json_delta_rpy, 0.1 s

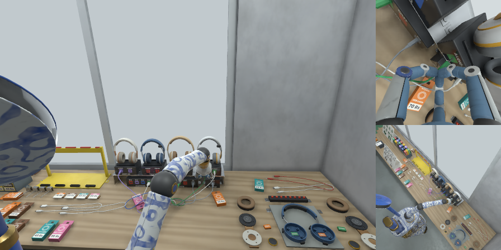R 697 -242 108, 54 -3 -84, 38 -88 28, 1, tips 0 -9 134, 7 3 130, -7 6 135. Base. Camera -312 -239 784, 94 8 -33, 7 -100 -4

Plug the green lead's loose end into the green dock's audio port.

{"arm": {"position": {"x": 0.9, "y": 0.2, "z": -0.4}, "grip": 0.00}}
